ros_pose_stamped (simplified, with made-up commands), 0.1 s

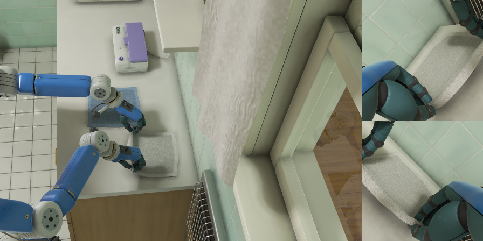R 607 66 839, 8 -1 -100, 99 -8 8, 3, tips 17 41 122, 21 58 124, 4 59 124. L 647 225 838, 7 -4 -100, -91 41 -8, 3, tips 16 -38 124, 21 -56 125, 4 -56 125. Camera 393 -846 2283, 24 58 -78, 96 -27 9
right_pose: {position: {x: 0.6067, y: 0.0655, z: 0.8389}, orientation: {x: 0.734, y: 0.678, z: 0.027, w: 0.029}}
right_gripper: {position: 0.0028}
right_thumb: {thumb_x: 0.0166, thumb_y: 0.0406, thumb_z: 0.1216}
right_index: {index_x: 0.0207, index_y: 0.0580, index_z: 0.1243}
right_middle: {middle_x: 0.0042, middle_y: 0.0588, middle_z: 0.1241}
left_pose: {position: {x: 0.6474, y: 0.2250, z: 0.8377}, orientation: {x: -0.540, y: 0.841, z: -0.034, w: 0.018}}
left_gripper: {position: 0.0028}
left_thumb: {thumb_x: 0.0165, thumb_y: -0.0383, thumb_z: 0.1235}
left_index: {index_x: 0.0207, index_y: -0.0559, index_z: 0.1246}
left_middle: {middle_x: 0.0037, middle_y: -0.0564, middle_z: 0.1248}

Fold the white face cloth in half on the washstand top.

right_pose: {position: {x: 0.6140, y: 0.0634, z: 0.8464}, orientation: {x: 0.734, y: 0.678, z: 0.029, w: 0.031}}
right_gripper: {position: 0.0000}
right_thumb: {thumb_x: 0.0166, thumb_y: 0.0473, thumb_z: 0.1193}
right_index: {index_x: 0.0205, index_y: 0.0520, index_z: 0.1223}
right_middle: {middle_x: 0.0043, middle_y: 0.0566, middle_z: 0.1231}
left_pose: {position: {x: 0.6549, y: 0.2229, z: 0.8457}, orientation: {x: -0.540, y: 0.841, z: -0.036, w: 0.021}}
left_gripper: {position: 0.0000}
left_thumb: {thumb_x: 0.0154, thumb_y: -0.0428, thumb_z: 0.1220}
left_index: {index_x: 0.0206, index_y: -0.0524, index_z: 0.1236}
left_middle: {middle_x: 0.0042, middle_y: -0.0540, middle_z: 0.1243}
